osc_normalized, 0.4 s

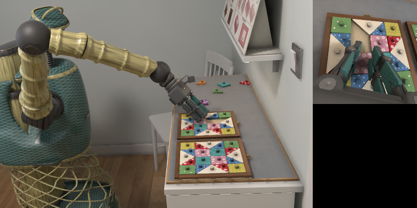R 803 -291 53, 67 -13 -73, -19 -98 0, 25. Base. Camera 904 -1588 629, -19 91 -37, 98 17 -9

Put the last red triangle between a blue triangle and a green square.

[0.021, 0.055, 0.173, 0.000, 0.000, 0.000, 0.56, 0.000, 0.000, 0.000]
